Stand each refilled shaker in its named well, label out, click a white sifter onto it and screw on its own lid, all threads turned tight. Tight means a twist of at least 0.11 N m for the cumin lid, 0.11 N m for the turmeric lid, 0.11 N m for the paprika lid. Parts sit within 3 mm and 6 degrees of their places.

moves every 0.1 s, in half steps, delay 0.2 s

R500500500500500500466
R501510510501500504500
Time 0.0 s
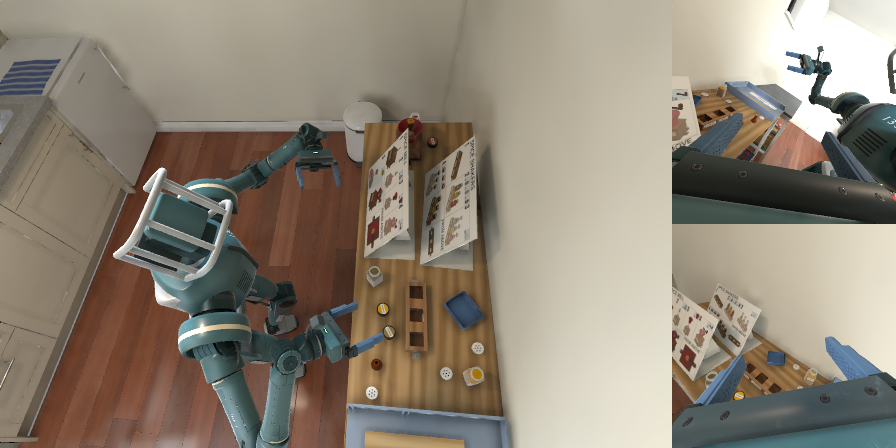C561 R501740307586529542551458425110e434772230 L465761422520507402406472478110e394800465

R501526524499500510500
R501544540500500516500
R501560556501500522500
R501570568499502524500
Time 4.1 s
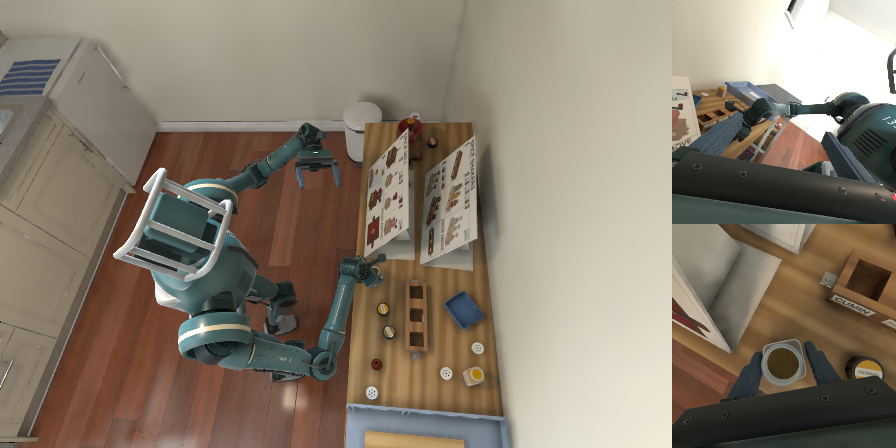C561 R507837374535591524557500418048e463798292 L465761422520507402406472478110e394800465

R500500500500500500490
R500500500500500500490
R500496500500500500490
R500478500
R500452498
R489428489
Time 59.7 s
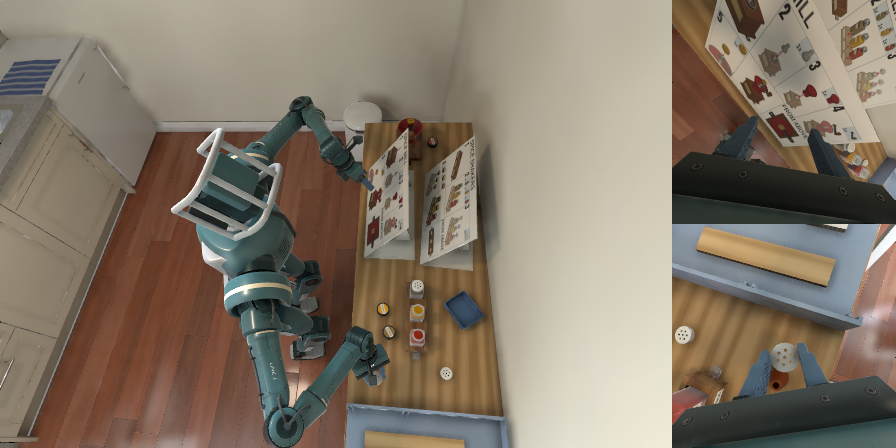C561 R506826285521590463413500451038e448755249 L500780436543590501556474421070e447754501

R560468589500448500500e564528530
R568474588500450500500
R567478584500452500500
R564480576500454500500
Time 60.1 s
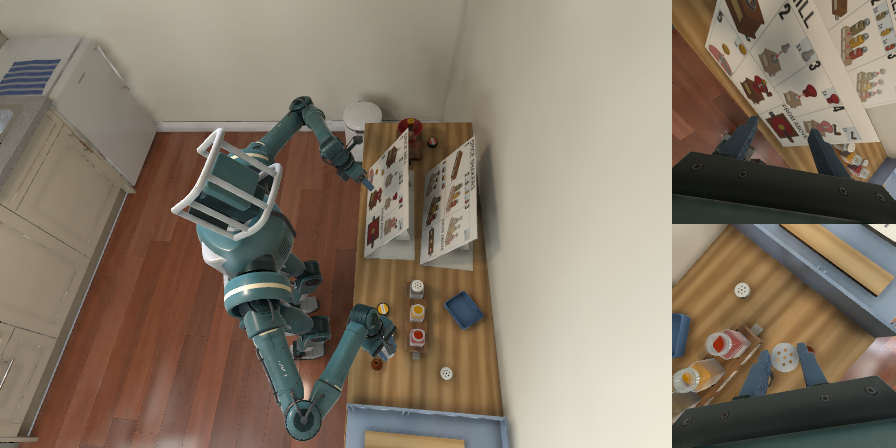C561 R519816307534590475442500419038e463763256 L500780436543590501556474421070e447754501

R548494557500464500500
R532508535502476498500
R515510516502486498500
hold
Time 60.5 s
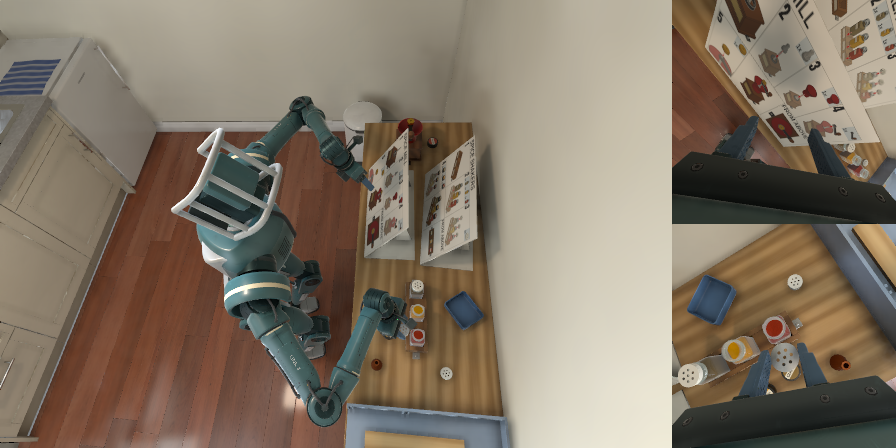C561 R530814320540590485466500406038e472767262 L500780436543590501556474421070e447754501

hold
hold
R521504492
R544506484
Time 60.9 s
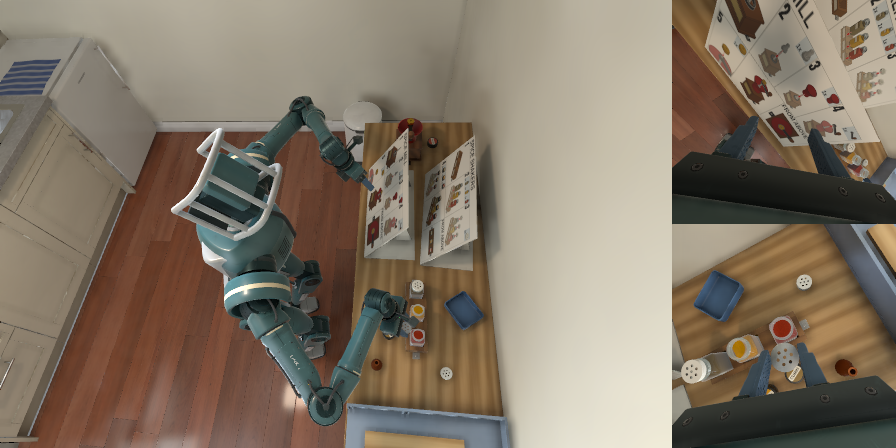C561 R530815320541590487468500405038e471767262 L500780436543590501556474421070e447754501

R550510483
R542514485
R525518492
R508520497
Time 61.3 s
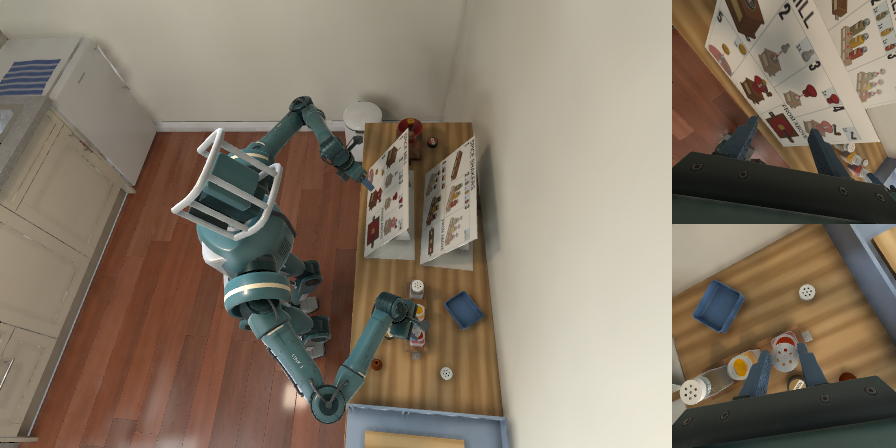C561 R539817317540591487468500405038e473767263 L500781436543590501556474421070e447754501

R500520498
R500520500
R500522500
R498526500
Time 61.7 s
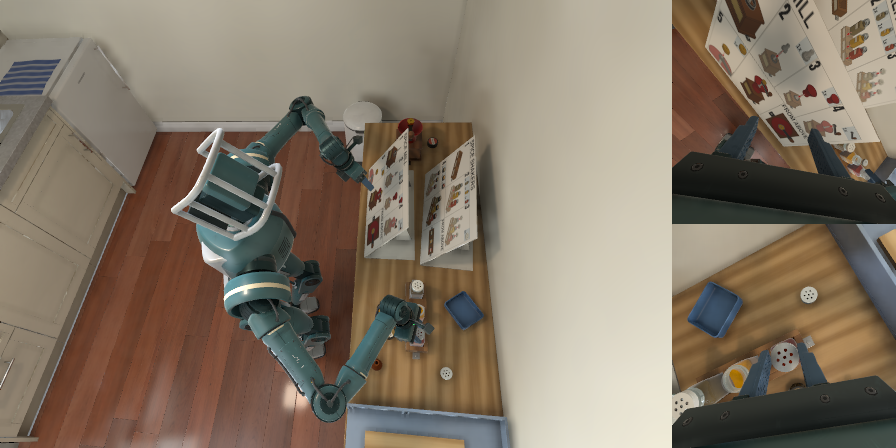C561 R541821317541590487468500405038e473769264 L500780436543590501556474421070e447754501

hold
hold
hold
R498514500
R498504500501500504517
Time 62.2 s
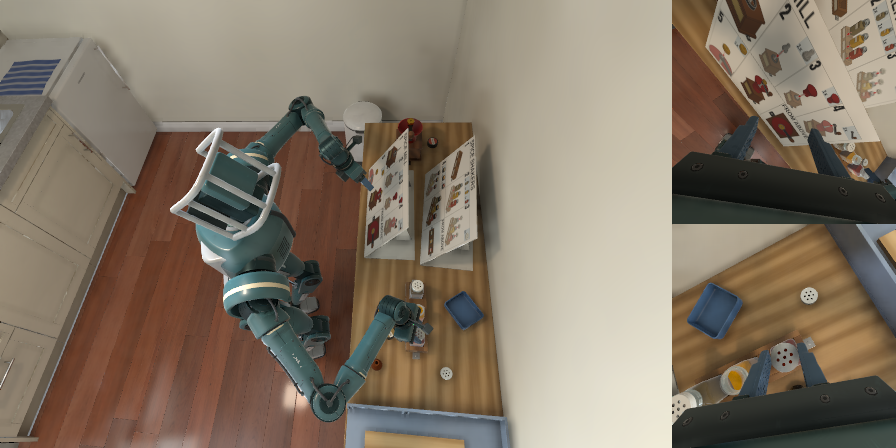C561 R541821316542590486468500405038e473769264 L500780437543590501556474421070e447754501

R498502500
R500496500500500502500
R500496500
R500496500500500500510
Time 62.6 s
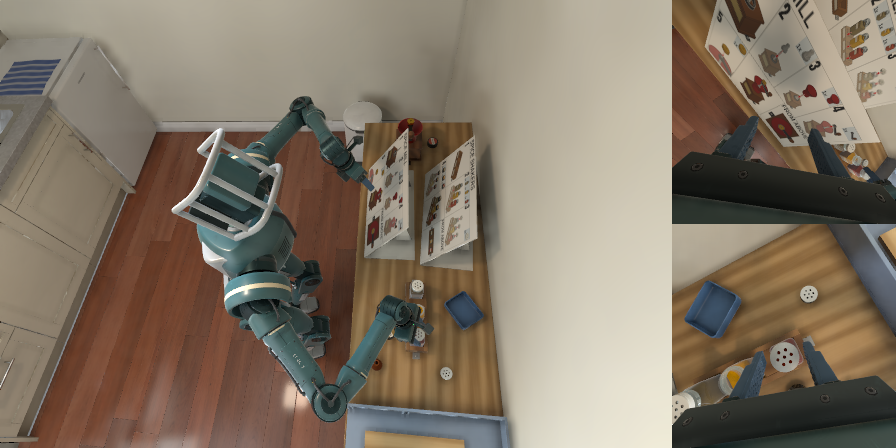C561 R540821316540590486468500405055e473769264 L500780436543590501556474421070e447754501

R496480503
R498462498500502500500
R523464478500508500500
R552480457500514500500
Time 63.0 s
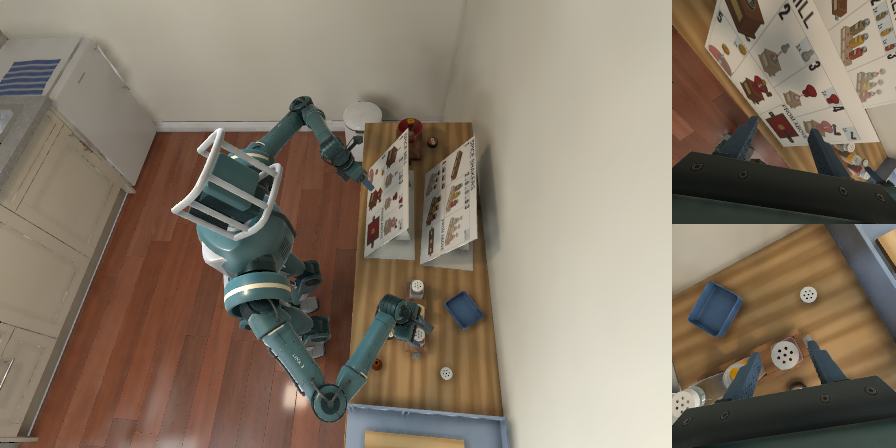C561 R540817316540590486468500405065e473768264 L500780436543590501556474421070e447754501

R559512439500516502500
R551540432500516500500
R545558432500516500500e500508502
R544568434500516500500e505510507
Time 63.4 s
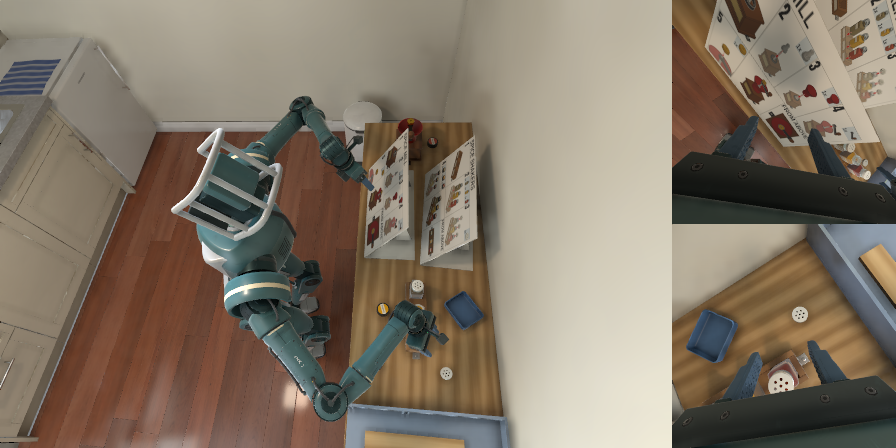C561 R551819305538591482457500410065e474768265 L500780436543590501556474421070e447754501

R539570445500514500500
R531574456500512500500
R520562474500510498500
R510546486500508498500
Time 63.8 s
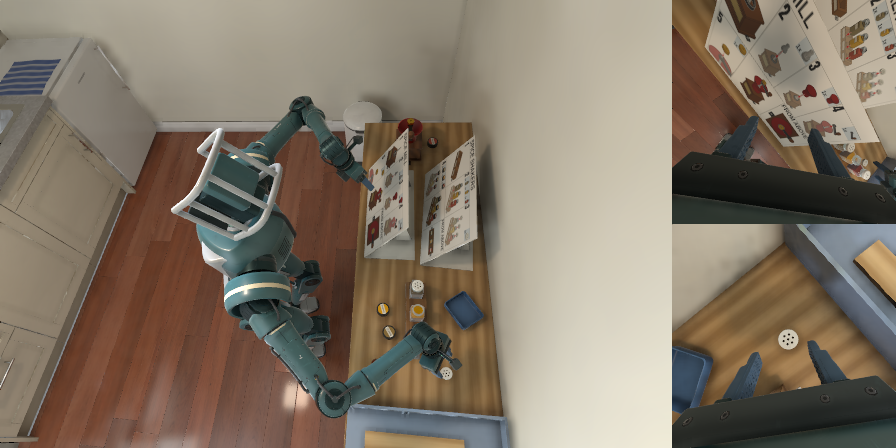C561 R560834293535591478447500415065e476772267 L500780436543590501556474421070e447754501

R505524495
hold
hold
hold
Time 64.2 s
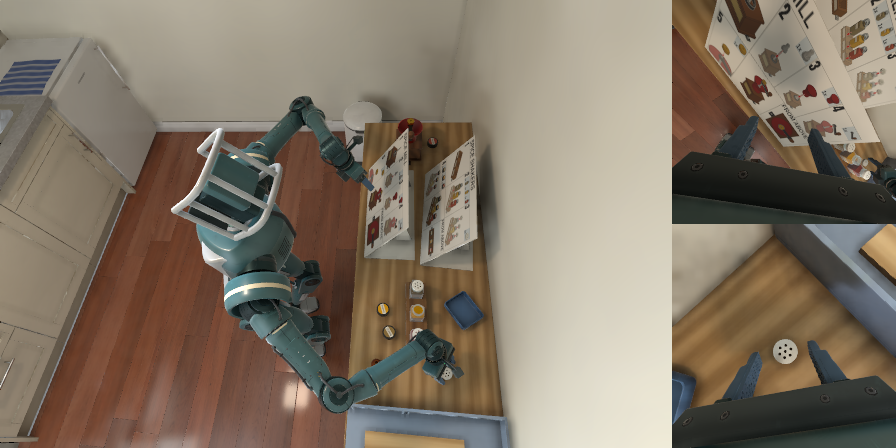C561 R561840291535591477444500417065e477774269 L500780436543590501556474421070e447754501

R502512500498500500500
R504526499498500498500
R506530497
R506524497498500498500
R502516498
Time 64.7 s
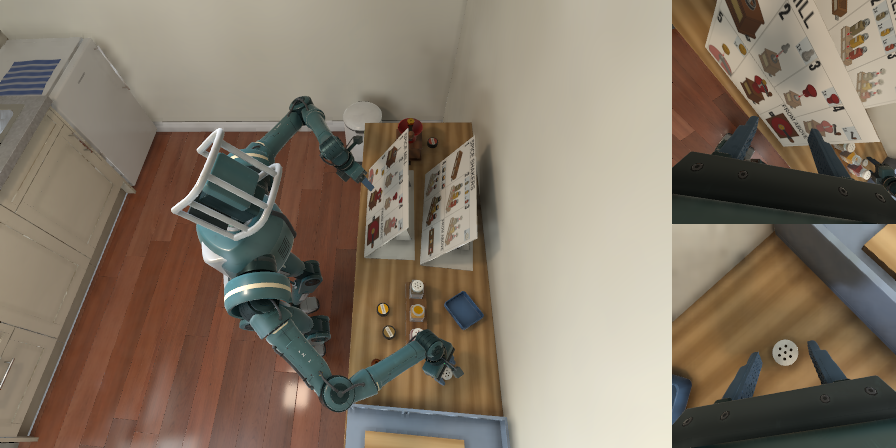C561 R562844291535590476444500417065e478776270 L500780436543590501556474421070e447754501

R500506500500500498500
hold
R500498500500500500460
R500500502500500500460
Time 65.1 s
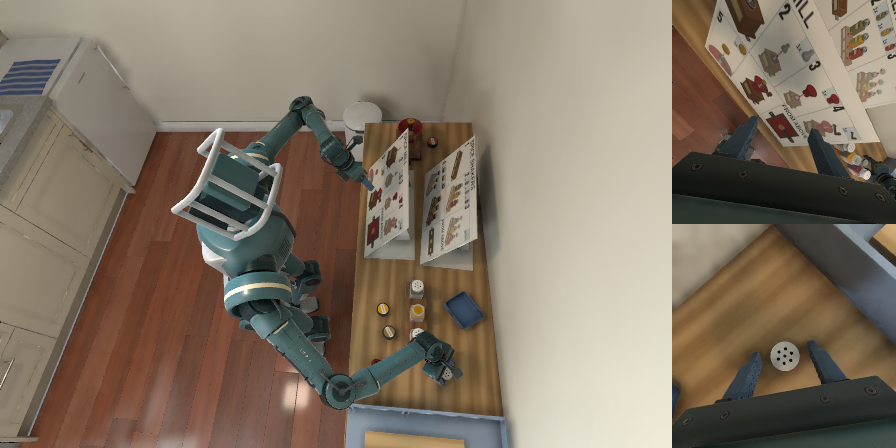C561 R562846290536590475444499417065e478777271 L500780436543590501556474421070e447754501

R500500502500500500460
R500500500500500500460
R500500500500500500460
hold
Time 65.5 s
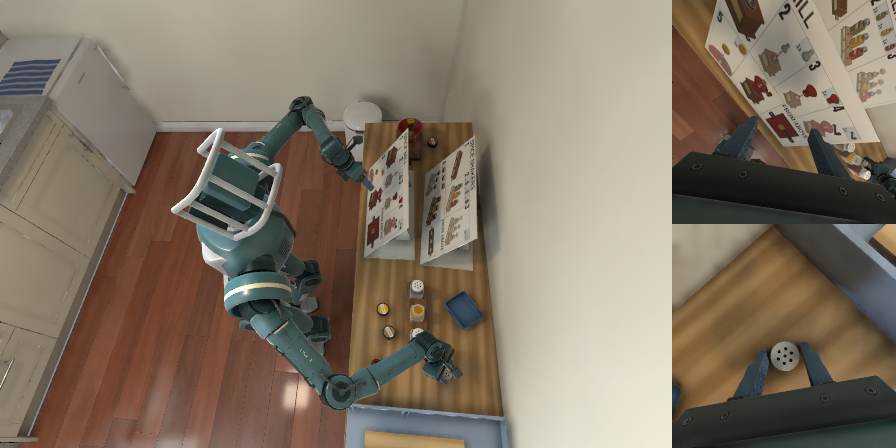C561 R562846290536590475444499417041e478777271 L500780436543590501556474421070e447754501

hold
hold
R500476500
R498452502500496500500
R489430518500490500500
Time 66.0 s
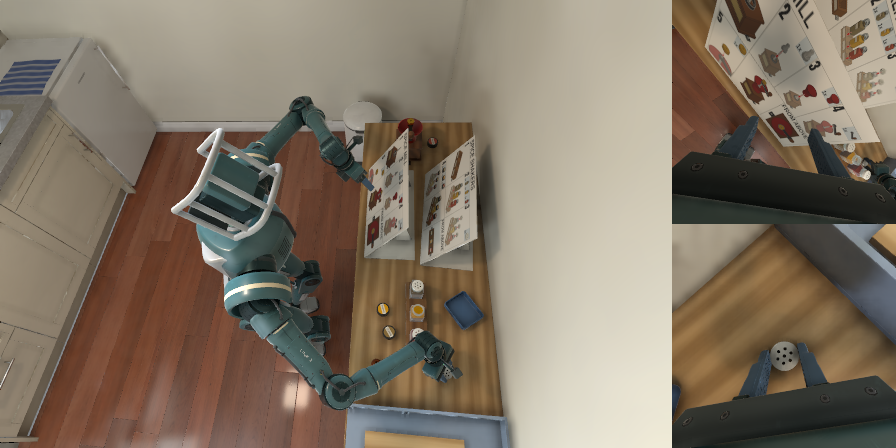C561 R562844290536590475444499417038e478776270 L500781436543590501556474421070e447754501

R477420534500484500500
R471416545500480502500
R466416552502478502500
R462420561502478502500
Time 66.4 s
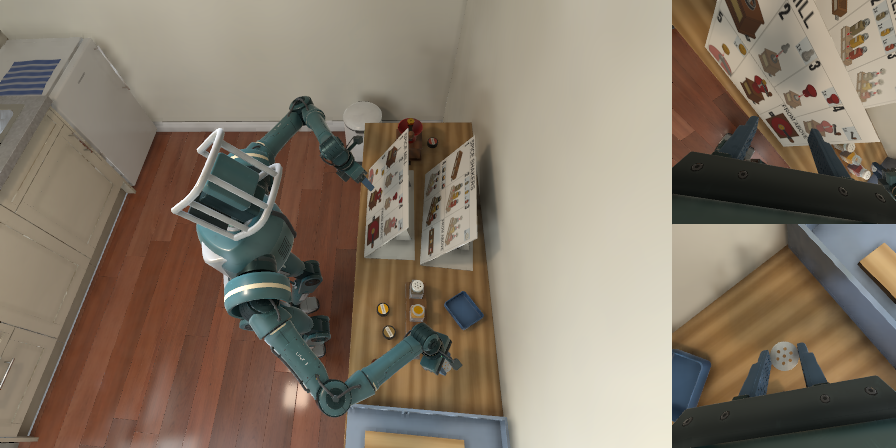C561 R558828297539590479454499411038e475770266 L500780436543590501556474421070e447754501

R459428568500480500500
R456444576500480500500
R452458585500478502500
R446474590500478502500e519498515
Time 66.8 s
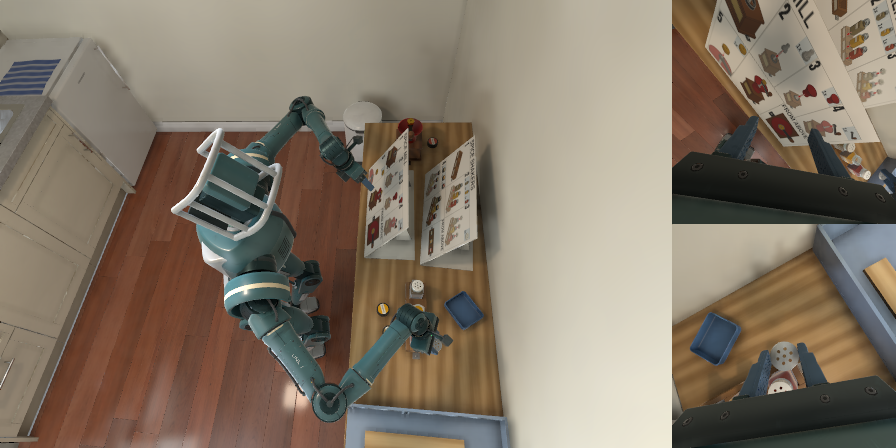C561 R549812311542590486469500405038e475766264 L500780436543590501556474421070e447754501

R444492591500478500500e519500515
R443510585500478500500
R448522576502480502500
R460530553502486502500
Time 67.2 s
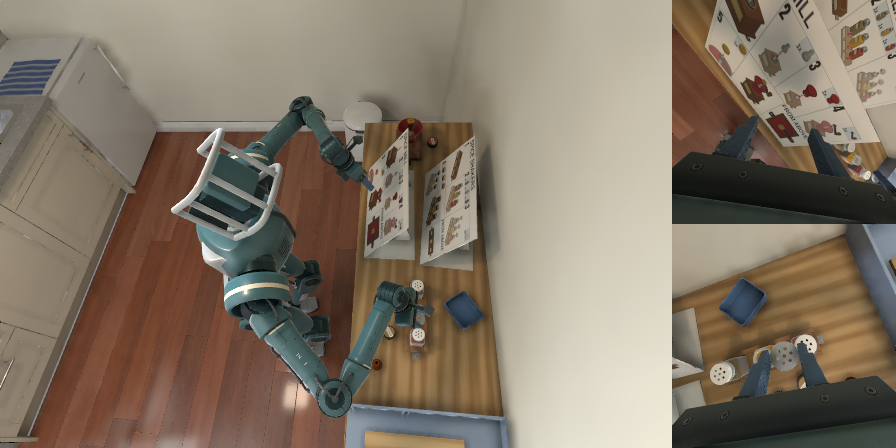C561 R537809330544590493485500401038e479767268 L500780436543590501556474421070e447754501

R477530530500490500500
R490520514500494500500
hold
R500502500
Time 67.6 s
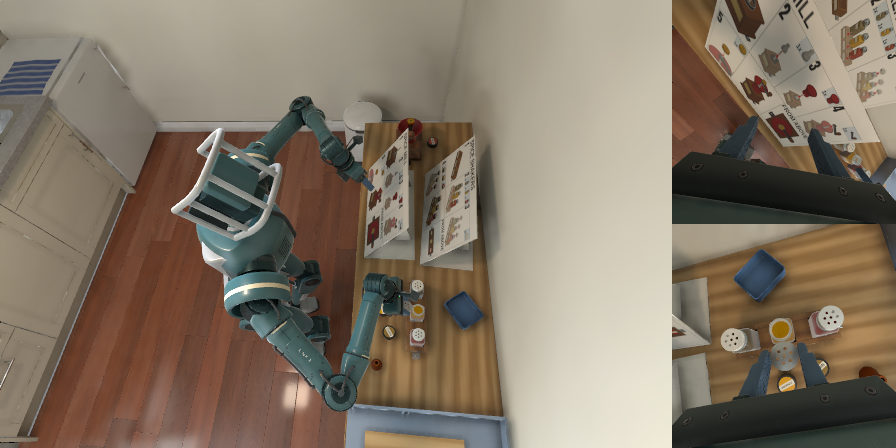C561 R531815338544590497493500400038e480770270 L500780436543590501556474421070e447754501

hold
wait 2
R522502496
R546504494
R552510495
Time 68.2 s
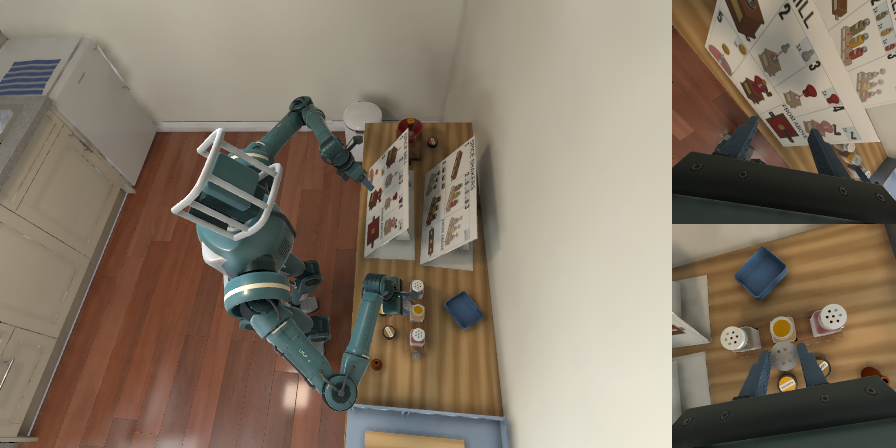C561 R531815338544590497493500400038e480770270 L500780436543590501556474421070e447754501

R544514497500500500500
R526516498
R510520500
R500522502
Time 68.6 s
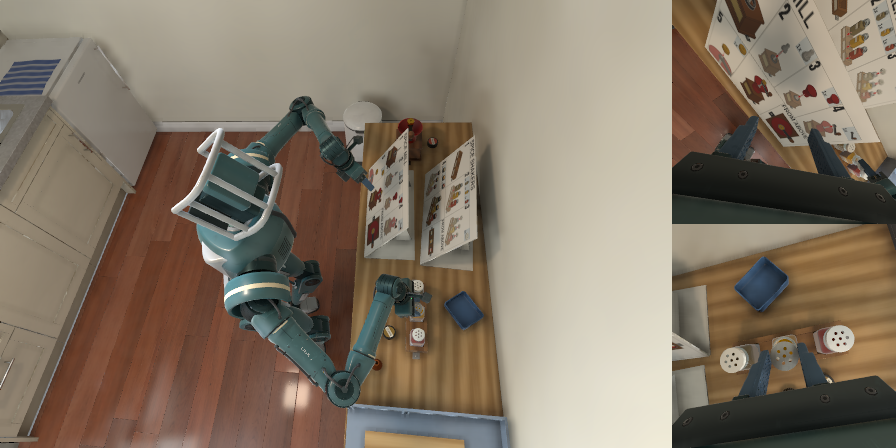C561 R542818337543590497493500400038e482772273 L500780436543590501556474421070e447754501

R498520500
R500518500
R500524500
R498526498
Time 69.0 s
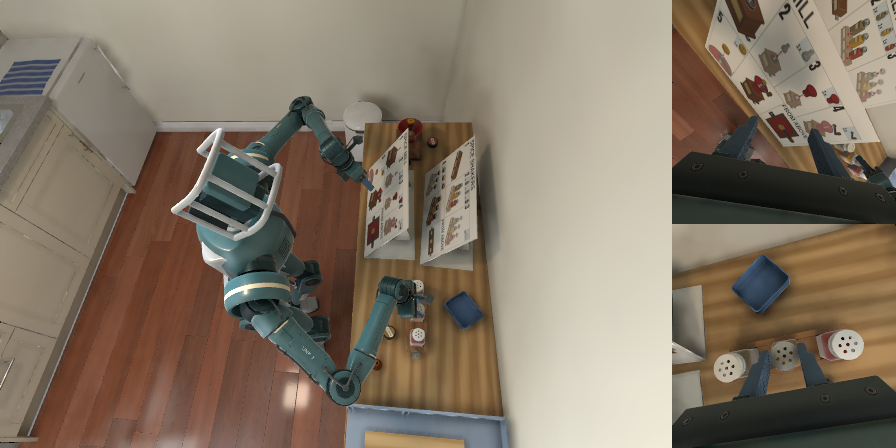C561 R542821337544590497493500400038e482773273 L500780436543590501556474421070e447754501

hold
R500524500
hold
R500522500
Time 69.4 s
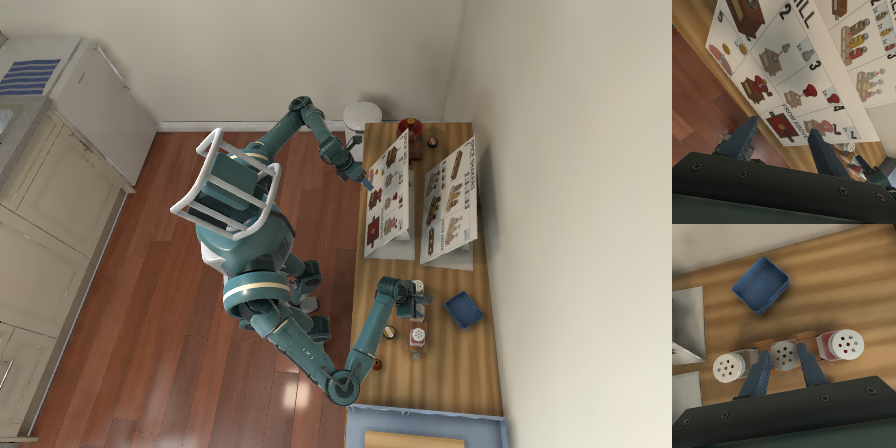C561 R542821337545589497493500400038e482773273 L499780436543590501556474421070e447754501

R500512500
R500502498501500504517
R500500500
R500498500
hold
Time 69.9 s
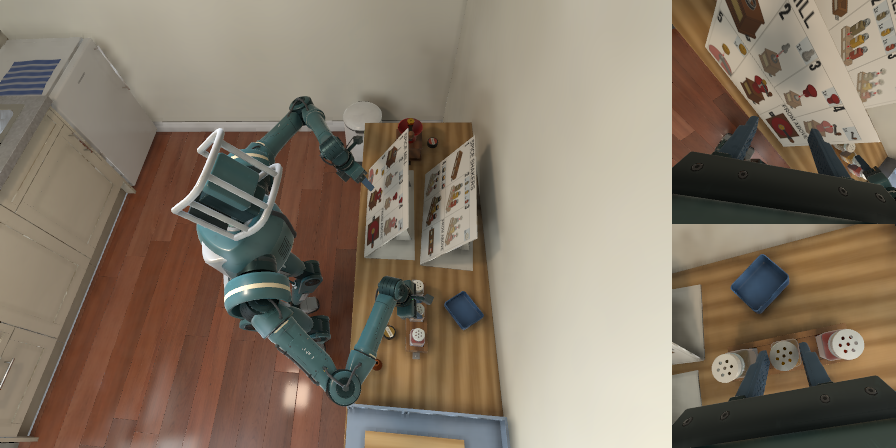C561 R542822337544590497493500400047e482773273 L500781436543591501556474421070e447754501

R498496500500498500516
R494478501498494502500
R482460501495488507500
R448474505485464519500
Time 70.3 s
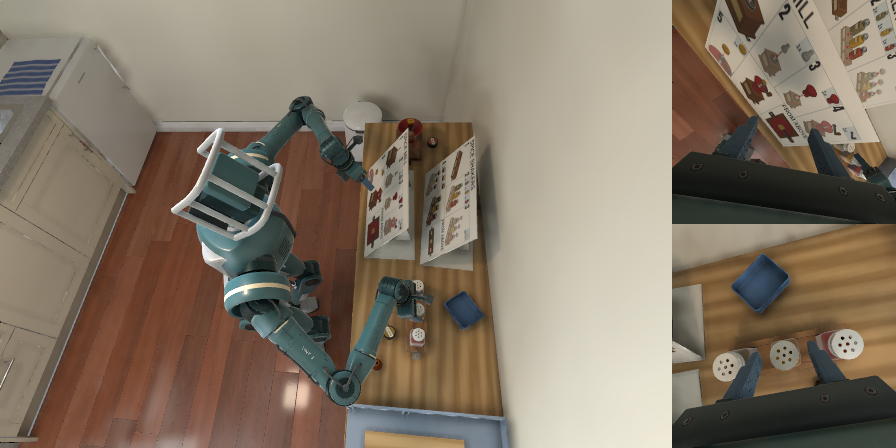C561 R542821337543590497494500400068e482773273 L500780436543590501556474421070e447754501

R414504508477442532500
R403536514478428536500
R408560522482424538500e503504504
R421578524486424537500
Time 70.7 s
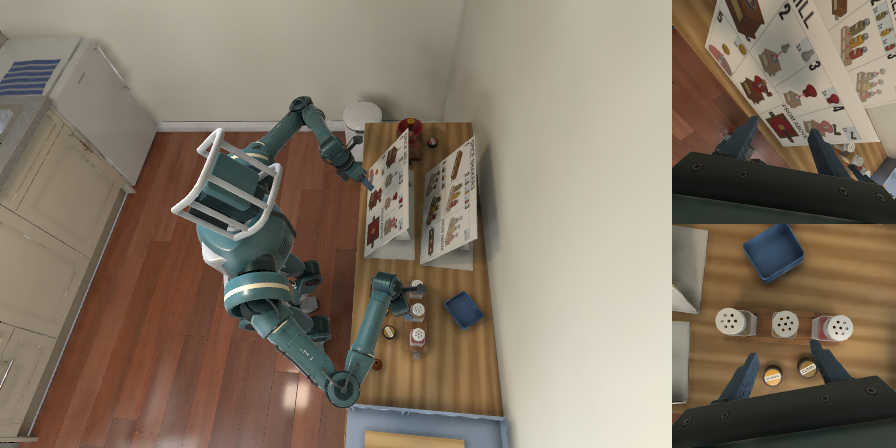C561 R526819339526597498534489406071e482770272 L500780436543590501556474421070e447754501

R443578520492428534500
R464568512496442527500
R485550505499462518500
R494528501500480510500
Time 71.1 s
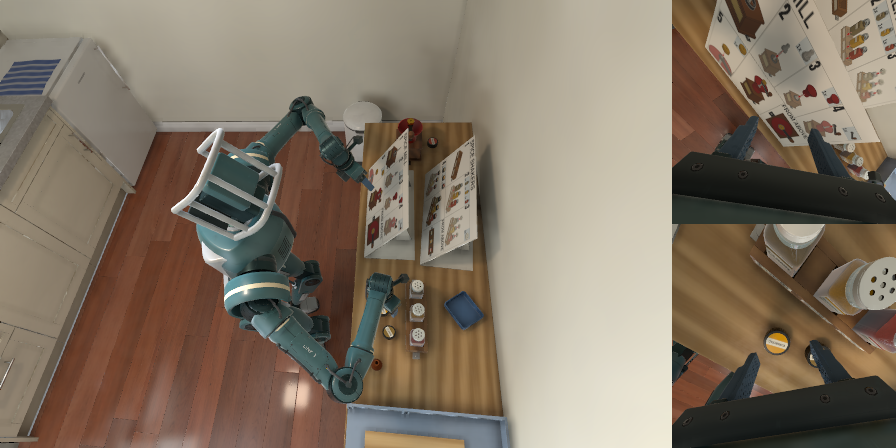C561 R513835343503600498578496437071e483774275 L500780436543590501556474421070e447754501

hold
R500500500
R500500500500500500500
hold
R502502500
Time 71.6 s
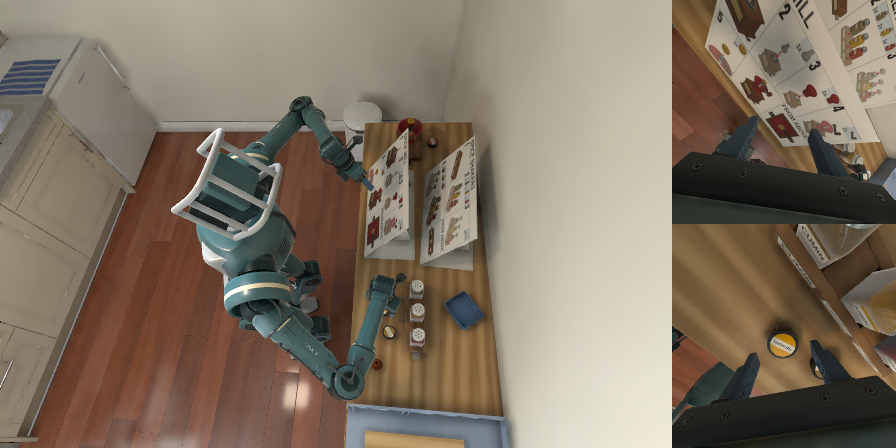C561 R512839344499600498583500444071e484775276 L500780436543590501556474421070e447754501

R502516502502500500500
R501532504
R501538504502500498500
R501534504502500498500
R501520504
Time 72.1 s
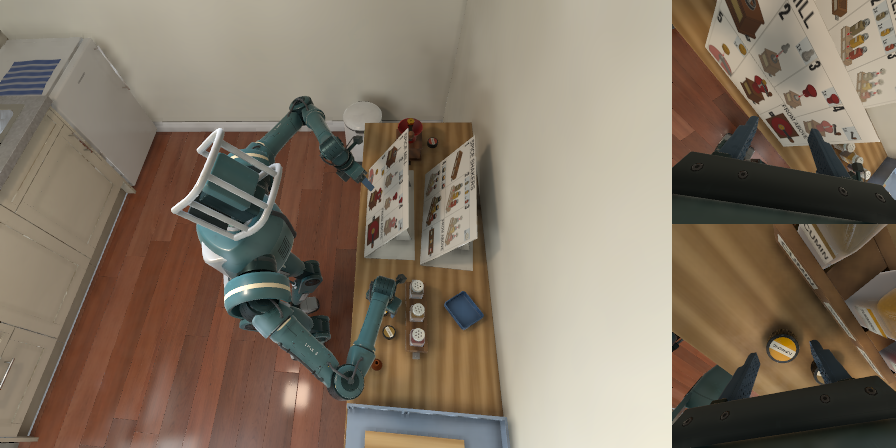C561 R512843344499600499583500444071e483777277 L500780436543590501556474421070e447754501

R500508502
hold
R500500500502500500460
R500500500502500500460
